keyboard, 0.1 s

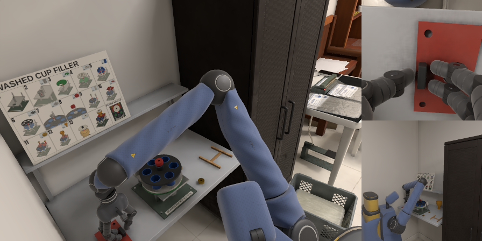R -301 806 540, 1 100 0, -74 1 -67, 20, tips 0 -21 176, 15 21 177, -15 20 177. Base. Camera 838, -5 54 84, 100 10 0

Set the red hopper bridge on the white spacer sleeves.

> f1 thumb 0 -4 2 index 0 3 2 middle 0 4 2
